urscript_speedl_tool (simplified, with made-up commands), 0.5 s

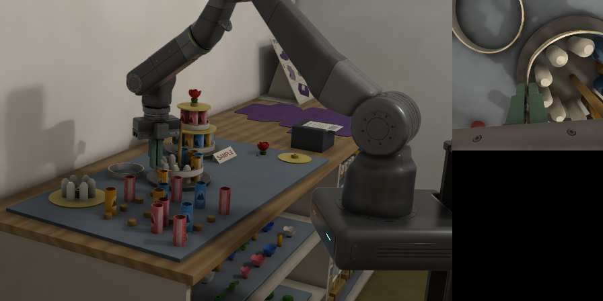R -157 528 1664, 0 100 0, 88 0 47, 3. Base. Camera 595, 1 28 96, 100 -5 0

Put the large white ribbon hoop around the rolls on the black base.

speedl(in_tool([0.000, -0.001, 0.023, 0.00, 0.00, 0.00]), a=5)
rq_move(255)
set_base([0.000, 0.000, 0.000])
